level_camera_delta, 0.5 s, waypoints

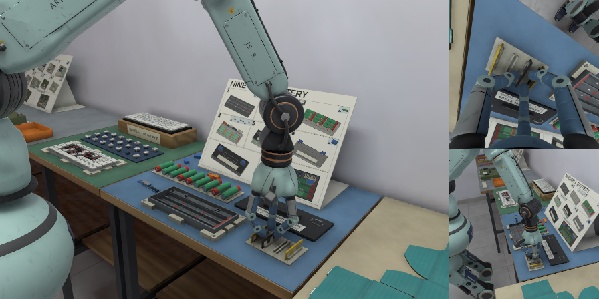R 103 406 638, -1 100 0, -74 -1 67, 19, tips 0 -18 147, 15 9 147, -15 9 147. Base. Camera 442, 1 34 94, 100 -2 0

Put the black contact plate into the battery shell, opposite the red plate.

R500512500500499499500t500499500i500500500m500500500 B500500500
